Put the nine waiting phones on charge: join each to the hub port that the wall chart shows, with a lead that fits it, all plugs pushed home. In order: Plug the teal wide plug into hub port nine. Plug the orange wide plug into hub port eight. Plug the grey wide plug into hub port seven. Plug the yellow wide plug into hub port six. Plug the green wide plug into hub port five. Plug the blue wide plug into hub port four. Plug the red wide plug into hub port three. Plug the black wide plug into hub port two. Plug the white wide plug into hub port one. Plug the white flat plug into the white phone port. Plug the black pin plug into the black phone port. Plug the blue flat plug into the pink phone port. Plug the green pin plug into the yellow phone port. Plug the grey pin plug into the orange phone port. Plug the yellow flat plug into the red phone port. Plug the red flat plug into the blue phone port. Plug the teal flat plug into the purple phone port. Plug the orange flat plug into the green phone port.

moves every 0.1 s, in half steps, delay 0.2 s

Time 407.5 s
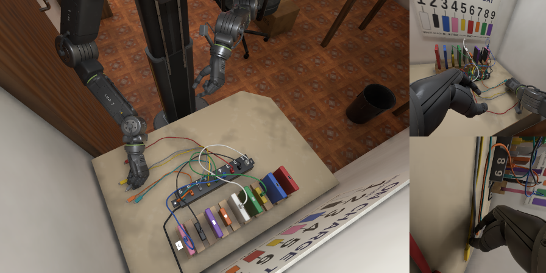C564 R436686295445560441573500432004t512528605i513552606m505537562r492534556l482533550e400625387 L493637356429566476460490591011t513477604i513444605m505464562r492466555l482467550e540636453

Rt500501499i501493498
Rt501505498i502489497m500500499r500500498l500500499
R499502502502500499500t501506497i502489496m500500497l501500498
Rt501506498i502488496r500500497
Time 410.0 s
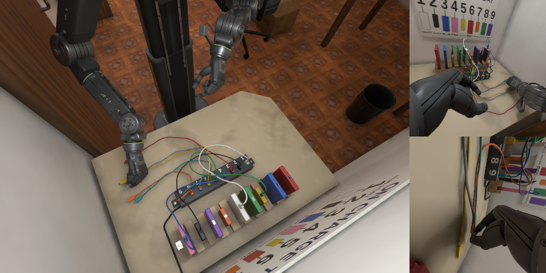C564 R436681295446560442573500432000t512531604i513548606m505538553r492536547l482535543e398623387 L493637356429566476460490591011t513477604i513444605m505464562r492466555l482467550e540636453

Rt502508498r500499501
hold
R501484502497502497500e493494496
R502460499494504493500e485490500
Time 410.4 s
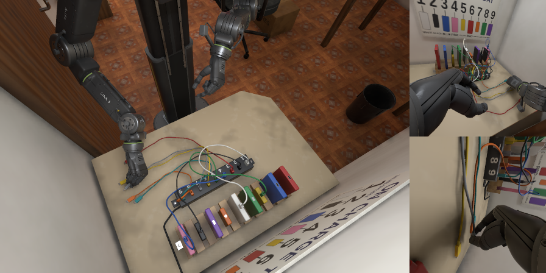C564 R436681294446560442573500432000t513530605i513547606m505538555r491535549l482534544e397623386 L493637356429566476460490591011t513477604i513444605m505464562r492466555l482467550e540636453

R503430497489506484500
R505404496483508476500
R504394499479510469500t501509497
R503394503475512463500t501511496i502490497
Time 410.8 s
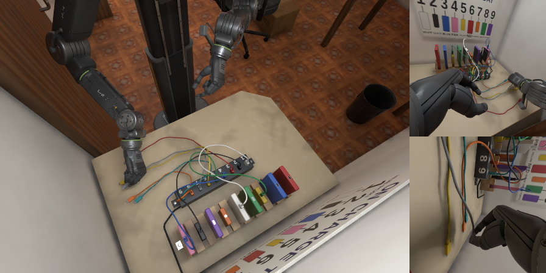C564 R437674294448561441571493430000t513530605i513547606m505538555r492535549l482534544e395622387 L493637356429566476460490591011t513477604i513444605m505464562r492466555l482467550e540636453

R500404508475510461500t501512496i502489497m500500499r500501499l501501500
R499414513472510460500t501513495i502487495l500501499
R496424516472508460500t501513495i502485494m500500498e511506563
R497434518472508460500t502514495i503484494r500500499
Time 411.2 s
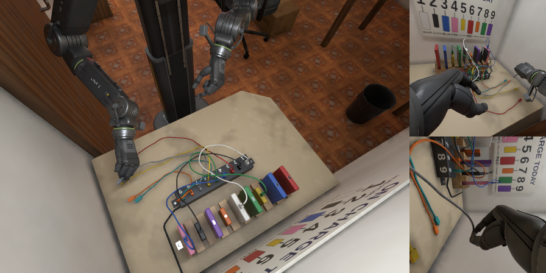C564 R437657294457563436563470428000t512531604i514548607m505538554r492536548l482535544e393620393 L493637356429566476460490591011t513477604i513444605m505464562r492466555l482467550e540636453

R497440518472506460500
R497446519474506459500
R503448518476504459500
R511446518478504458500e557520555
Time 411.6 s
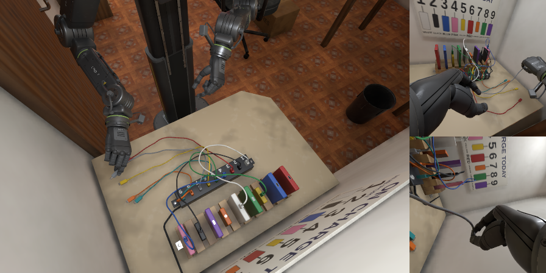C564 R437646296469561427550445433000t512531604i516547607m505538553r492536547l481535543e396622404 L493637356429566476460490591011t513477604i513444605m505464562r492466555l482467550e540636453

R533440507484502457500e537516521
R559432494494500456500t505514495
R587432478506496461500t505512496i499487495
R605436467519492470500t505513495i499485494
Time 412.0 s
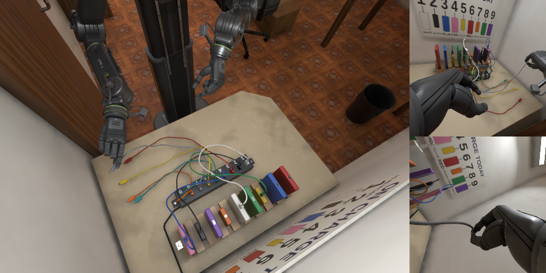C564 R440636298482559421533428439000t511531604i517547607m505538553r492536547l481535543e404625413 L493637356429566476460490591011t513477604i513444605m505464562r492466555l482467550e540636453

R617446459528486480500t505514495
R623454455536482488500
R626462452540480495500i502486495e531496327
R625466449544480500500e553488327
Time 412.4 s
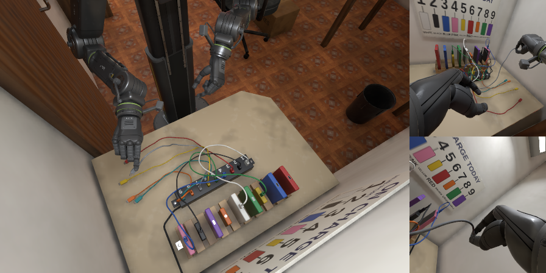C564 R458626292497568427522429433000t514530604i513547606m505538553r492536547l481535543e404627397 L493637356429566476460490591011t513477604i513444605m505464562r492466555l482467550e540636453

R622472447544480502500e574482340
R620478448546478500500e589476359
R617488449545478498500e587466372
R609498451545480496500e586462391
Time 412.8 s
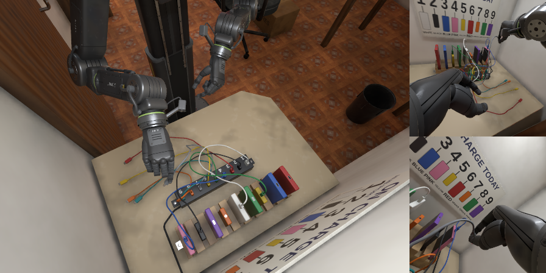C564 R479622283504584446530448420000t515531604i513548606m505538553r492536547l481535543e412627369 L493637356429566476460490591011t513477604i513444605m505464562r492466555l482467550e540636453

R601512451544482494500t501515494i503485494
R593526453546482493500
R585544455545484490500t500514495
R576564460544484488500
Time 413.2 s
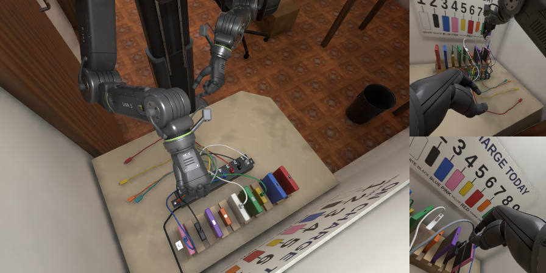C564 R497623275511595471538469413000t515531604i514548606m505538553r492536547l481535543e426621350 L493637356429566476460490591011t513477604i513444605m505464562r492466555l482467550e540636453

R563580464542488486500
R546590471537490485500
R531588479532494487500
R517580487524498489500
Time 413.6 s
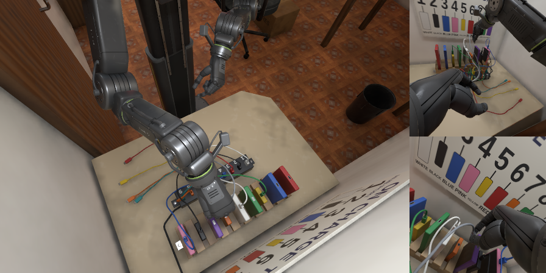C564 R510634268518598498545490411000t513531604i515548606m505538553r492536547l481535543e440616341 L494637356429566476460490591011t513477604i513444605m505464562r492466555l482467550e540636453

R509560493516500491500
R503534497
R500514500
R499504502500500500500t502510497i500488496
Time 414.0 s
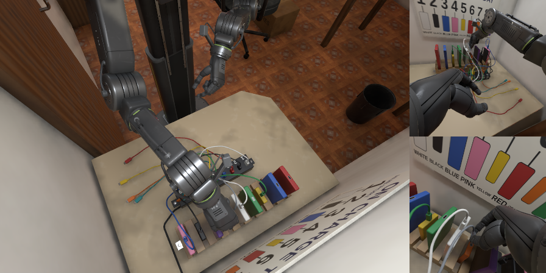C564 R514647266524596512546499411000t513531604i515548606m505538553r492536547l481535543e446614340 L493637356429566476460490591011t513477604i513444605m505464562r492466555l482467550e540636453

Rt502507498i500492497
Rm500500501r500500501l501500501
Ri501492498m500500502
Rl501499501
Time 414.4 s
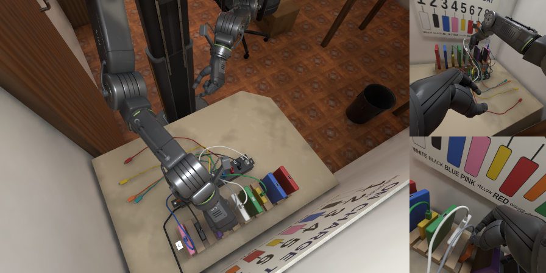C564 R514648266524596513546500411000t513530604i513548606m505538553r492536547l481535543e446614340 L493637356429566476460490591011t513477604i513444605m505464562r492466555l482467550e540636453

R501500504498504499500
R499506504492508494500t501507498m500499501r500499501
R498508507490510493500m500499501l500500501
R497510505i501492498
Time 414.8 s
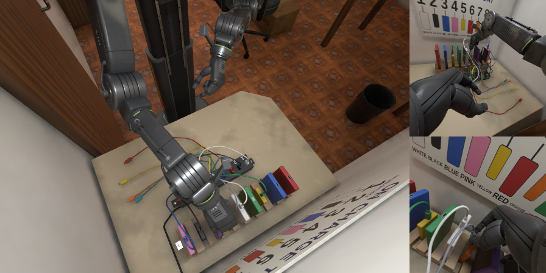C564 R514648266525596512546499411000t513531604i513548607m505538555r492536548l482534544e446614340 L493637356429566476460490591011t513477604i513444605m505464562r492466555l482467550e540636453

R499506504494504502500i501493498m500500501r500500501
R496504501493502512500
R496500499489502522500t500507498
R494500500488502524500
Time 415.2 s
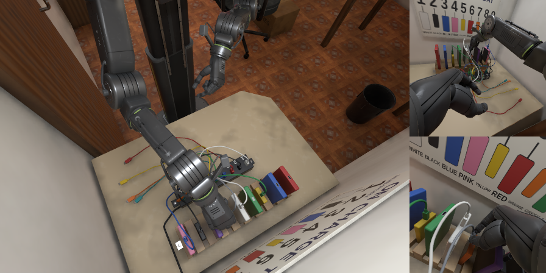C564 R513650266527596506542494409000t513530605i513547606m505537556r492535550l482534545e445617343 L493637356429566476460490591011t513477604i513444605m505464562r492466555l482467550e540636453

R493500498489502526500l500500501
R493500498489502526500t500509497
R491500498489502526500t500510497i501494498
R491502498487502527500t500509497i501495498
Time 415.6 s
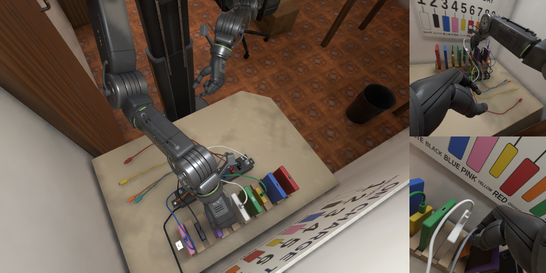C564 R512650265513599500542494409000t513529605i513546606m505537556r492535550l482534546e446616342 L494637356429566476460490591011t513477604i513444605m505464562r492466555l482467550e540636453

R494500500489500522500t500508498i501492497
R501502502t500509498i501491497l500500499
R504502505t500511497i501490497
R506502507t501513497i502490497m500500499r499500499
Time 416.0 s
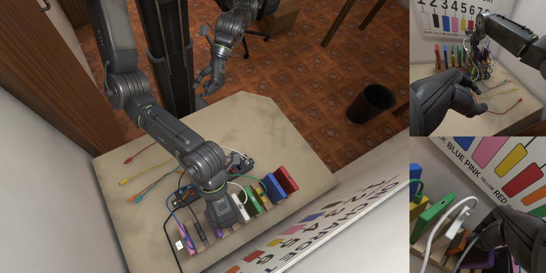C564 R510650264499600493542494409001t513528605i514545606m505537556r492535550l482534546e447616341 L494637356429566476460490591011t513477604i513444605m505464562r492466555l482467550e540636453

Rt501515496i502490496m500500498r499501498l500500499
R503502503t501516495i502488495l500501498
Rt501516495i502487495m500501498r500501498
hold
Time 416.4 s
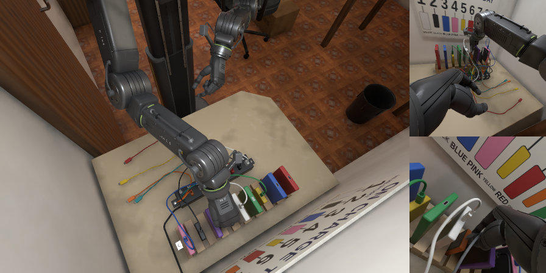C564 R511650265498600493542494410000t512528605i514545606m505537555r491535549l482534545e448615341 L493637356429566476460490591011t513477604i513444605m505464562r492466555l482467550e540636453

hold
Rm500500499
hold
Rt503519493i502481492
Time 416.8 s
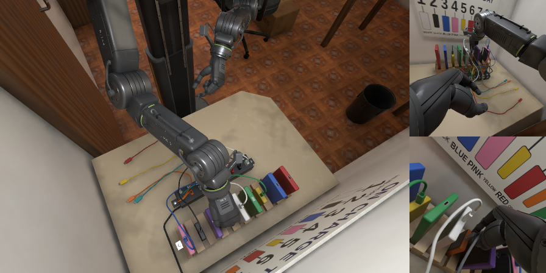C564 R511650265498600493542494410000t512529605i515546606m505538553r491536547l481535543e449615341 L493637356429566476460490591011t513477604i513444605m505464562r492466555l482467550e540636453

R501504502t503521492i502479490
R501506502t503522492
R501506502
R500508500
